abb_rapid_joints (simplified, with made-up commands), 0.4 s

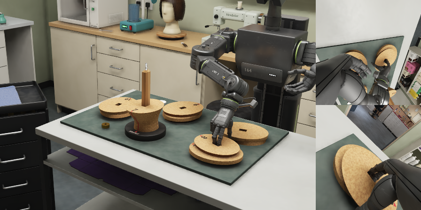R joints 88 -4 -96 58 57 -69 70, 633 95 911, -1 0 -100, 100 0 -1, 76, tips 13 -11 103, 18 85 106, 2 70 105, -8 33 56, -18 33 50. L joints 110 87 -92 119 -64 54 -19, 488 256 1131, 64 -77 0, 0 0 100, 45, tips 13 -11 104, 18 -69 106, 3 -69 105, -11 -68 102, -23 -70 92. Torso joints 674. Base. Camera 1923 733 1591, -76 -54 -36, -59 81 2
T_ROB_R: MoveAbsJ [87.6,-3.6,-95.6,58.2,56.7,-68.8,70.1], v10, fine, tool0;
T_ROB_R: g_MoveTo 75.5;
T_ROB_R: Set_thumb [12.7,-11.0,103.0];
T_ROB_R: Set_index [18.2,84.5,105.7];
T_ROB_R: Set_middle [1.8,69.8,105.0];
T_ROB_R: Set_ring [-8.2,33.4,55.6];
T_ROB_R: Set_little [-17.8,33.2,50.0];
T_ROB_L: MoveAbsJ [110.1,86.5,-92.0,119.4,-64.0,54.1,-19.5], v10, fine, tool0;
T_ROB_L: g_MoveTo 45.5;
T_ROB_L: Set_thumb [13.0,-10.6,104.1];
T_ROB_L: Set_index [18.3,-68.7,105.8];
T_ROB_L: Set_middle [3.2,-68.6,104.9];
T_ROB_L: Set_ring [-10.5,-68.1,102.2];
T_ROB_L: Set_little [-23.2,-70.1,91.6];
Set_torso [674.3];
Set_base [0.0,0.0,0.0];

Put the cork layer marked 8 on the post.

T_ROB_R: MoveAbsJ [90.1,1.9,-93.7,66.0,58.6,-69.6,66.3], v80, fine, tool0;
T_ROB_R: g_MoveTo 74.7;
T_ROB_R: Set_thumb [12.6,-10.9,103.0];
T_ROB_R: Set_index [21.3,90.5,103.5];
T_ROB_R: Set_middle [1.7,62.5,103.7];
T_ROB_R: Set_ring [-8.1,33.7,55.6];
T_ROB_R: Set_little [-17.6,33.2,50.0];
T_ROB_L: MoveAbsJ [108.7,84.2,-92.6,118.3,-62.4,52.4,-22.7], v30, fine, tool0;
T_ROB_L: g_MoveTo 45.3;
T_ROB_L: Set_thumb [13.0,-10.7,104.1];
T_ROB_L: Set_index [18.2,-68.6,105.8];
T_ROB_L: Set_middle [3.2,-68.4,104.8];
T_ROB_L: Set_ring [-10.5,-67.8,102.1];
T_ROB_L: Set_little [-23.1,-70.3,91.6];
